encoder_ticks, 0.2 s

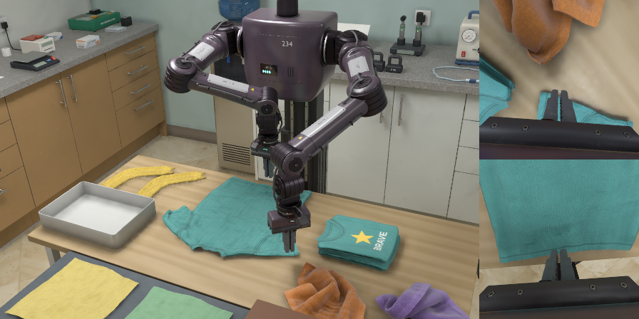R joints 85 5 -115 120 -70 -17 23, 241 4 76, 0 0 -100, 0 -100 0, 4. L joints 83 28 -109 64 -67 4 -11, 572 213 57, 0 0 -100, 66 -75 0, 4. Torso joints 811. Base. Camera 1670 667 985, -77 -42 -47, -45 89 -5
3013,2102,743,3408,1247,1855,2314,4,2992,2367,812,2779,1282,2090,1926,4,811,0,0,2048

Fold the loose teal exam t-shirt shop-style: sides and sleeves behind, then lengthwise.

3024,2083,734,3403,1259,1863,2326,7,2992,2366,812,2778,1282,2090,1927,7,811,0,0,2048
